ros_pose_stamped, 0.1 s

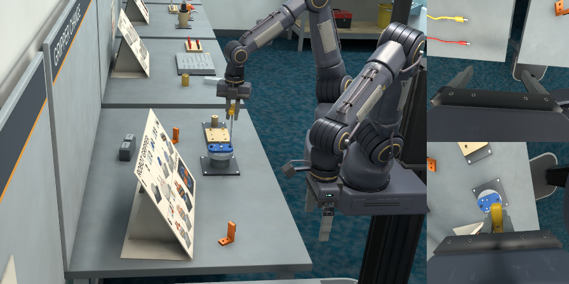R 431 -148 199, 0 0 -100, -96 28 0, 17. L 321 502 207, 0 0 -100, 0 -100 0, 110. Base. Camera 714 1537 921, -12 -89 -43, -99 11 5
right_pose: {position: {x: 0.4307, y: -0.1480, z: 0.1993}, orientation: {x: 0.600, y: -0.800, z: 0.001, w: 0.000}}
right_gripper: {position: 0.0168}
left_pose: {position: {x: 0.3210, y: 0.5023, z: 0.2067}, orientation: {x: -1.000, y: 0.000, z: 0.001, w: 0.000}}
left_gripper: {position: 0.1100}
base: {forward: 0.0000, left: 0.0000, turn_left: 0.000}

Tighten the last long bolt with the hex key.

right_pose: {position: {x: 0.4301, y: -0.1482, z: 0.1978}, orientation: {x: 0.539, y: -0.842, z: 0.001, w: 0.001}}
right_gripper: {position: 0.0003}
left_pose: {position: {x: 0.3211, y: 0.5022, z: 0.2067}, orientation: {x: -1.000, y: 0.000, z: 0.002, w: 0.000}}
base: {forward: -0.0001, left: 0.0000, turn_left: 0.000}
